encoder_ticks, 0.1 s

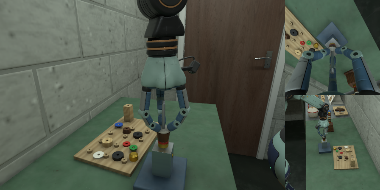R joints -48 18 108 -8 51 -73, 298 330 1013, -1 -3 -100, -59 81 -2, 17, tips 0 -15 145, 16 7 146, -14 9 145. Torso joints 285. Base. Camera 133 633 1190, 56 -77 -30, -82 -58 -2
1503,2253,3276,1959,2631,1214,17,0,-15,145,16,7,146,-14,9,145,285,0,0,2048

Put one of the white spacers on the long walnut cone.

1503,2252,3276,1959,2630,1213,31,0,-24,146,21,12,147,-21,12,146,285,0,0,2048
